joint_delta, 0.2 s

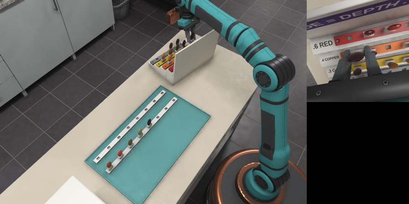R joints 10 20 71 -2 109 -7, 771 -131 187, -34 2 -94, 6 100 0, 25. Base. Camera 150 753 1096, 42 -41 -81, -70 -72 0

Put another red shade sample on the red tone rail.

R517481558492459483492 B500500500
